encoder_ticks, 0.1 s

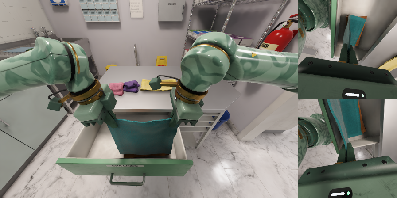R joints 118 34 -83 123 -111 107 -34, 428 -78 951, 6 15 -99, 100 0 6, 3. L joints 111 45 -75 127 137 -106 28, 426 114 950, 4 -24 -97, 100 0 4, 3. Torso joints 181. Base. Head 0 40. Camera 226 0 1222, 77 0 -64, 0 -100 0
3391,2439,1108,3445,781,3261,1657,3,3312,2556,1190,3492,3603,837,2362,3,181,0,0,2048,2048,2502

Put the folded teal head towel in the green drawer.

3365,2438,1103,3433,773,3258,1646,1,3290,2553,1183,3479,3594,841,2347,2,182,0,0,2048,2048,2502
